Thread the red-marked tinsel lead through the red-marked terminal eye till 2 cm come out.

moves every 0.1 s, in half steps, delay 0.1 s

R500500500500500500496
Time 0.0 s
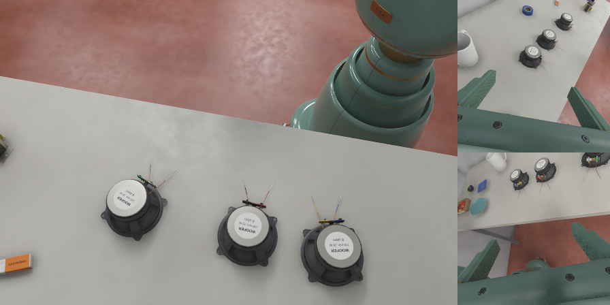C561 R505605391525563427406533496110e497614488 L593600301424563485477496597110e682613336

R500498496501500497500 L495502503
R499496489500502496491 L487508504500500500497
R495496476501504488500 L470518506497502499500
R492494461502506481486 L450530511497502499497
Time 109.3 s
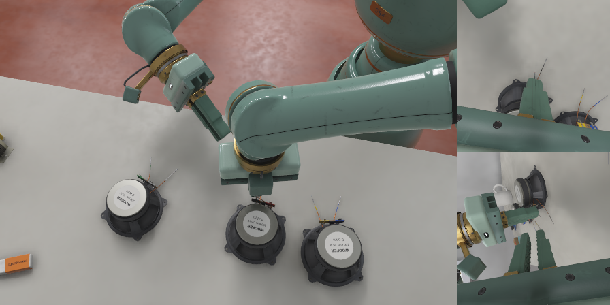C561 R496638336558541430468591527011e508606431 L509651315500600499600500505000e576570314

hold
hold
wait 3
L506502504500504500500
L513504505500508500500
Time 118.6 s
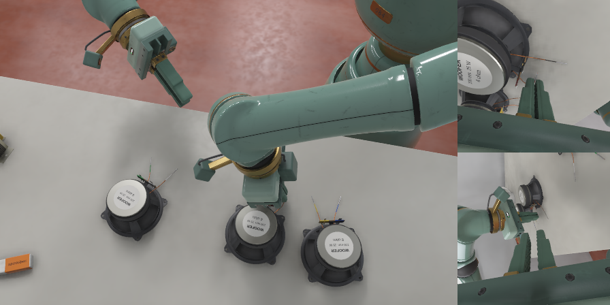C561 R481630348558541430468591527011e501599436 L520655314532595495514501599002e570577320

hold
L503498501500492504500
L504498503501482506500
R508502494 L505498502501474506500
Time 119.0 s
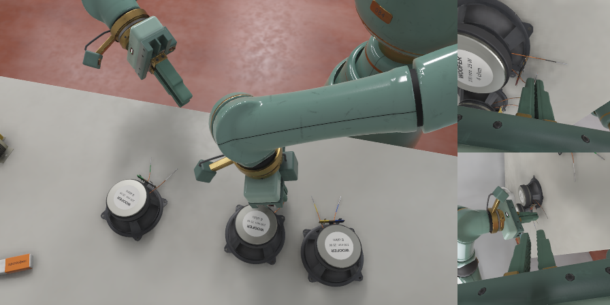C561 R481630348558541430468591527011e501599436 L520654314530595497509501600002e571577319

R516506488 L504500500499468507500
R528512480 L504498498500466509500e524510477
R538518473 L502498499500466509500
R544520468 L502500499497466508500
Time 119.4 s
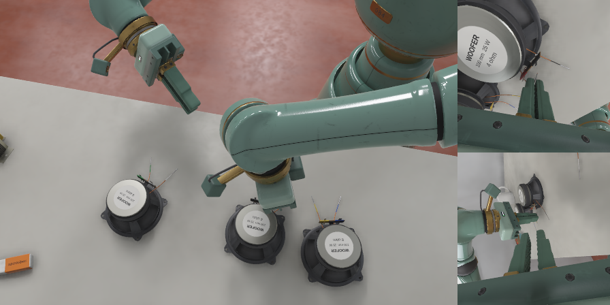C561 R485632345558541430468591527011e502601436 L520654314524597503485500599002e575578315

R543518466 L500500500497466508500
R543520466 L498498501497464508500
R543520466 L498498501497464508500
R546522467 L498500501496464506500
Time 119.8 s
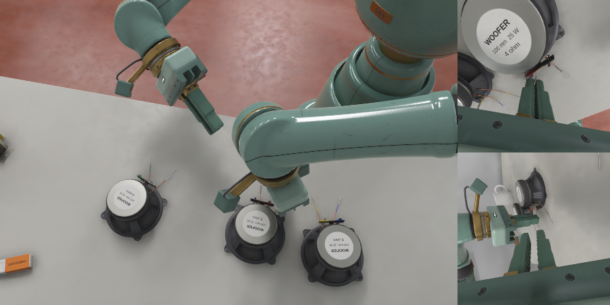C561 R495637337559541430468591527011e506605432 L520654314517598506460501592002e580579312

R548522466 L498500501498466505500
R543520466 L497498499499466503500
R543520466 L497498499498466501500
R544520468 L496498500498472501500
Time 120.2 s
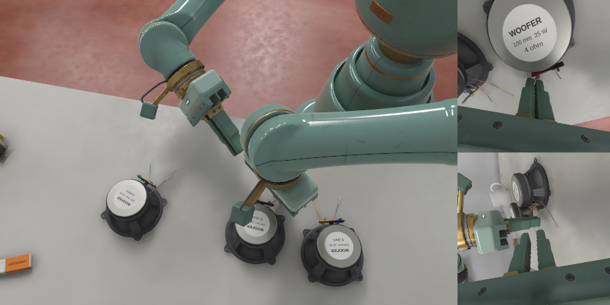C561 R504642329559541430468591526011e512607428 L519655314512599508437501578002e583580310

R541518469 L496498502500480500500
R531514476 L500500500500488500500
R520508486
R510504493
